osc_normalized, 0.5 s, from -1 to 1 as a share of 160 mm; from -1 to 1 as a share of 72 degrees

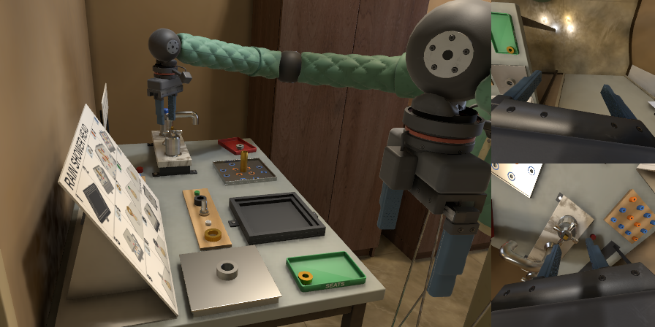R 899 -326 166, 1 0 -100, 50 87 0, 46. L 559 469 253, 0 0 -100, 0 100 0, 110. Base. Camera 785 811 493, -10 -92 -38, -99 9 5

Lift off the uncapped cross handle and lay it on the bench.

[-0.079, -0.020, -0.205, 0.004, -0.005, -0.050, 0.17, 0.003, 0.001, -0.002, 0.000, 0.000, 0.000, -1.00, 0.000, 0.000, 0.001]
